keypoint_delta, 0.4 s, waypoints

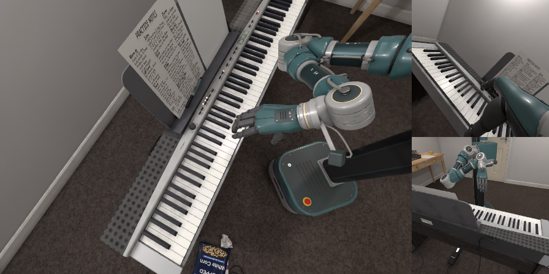R 119 497 164, -23 97 -2, -97 -22 12, 96, tips 16 -12 123, 21 105 124, 4 106 126, -12 106 121, -28 105 102. Camera 623, -4 95 32, 100 4 0

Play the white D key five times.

done
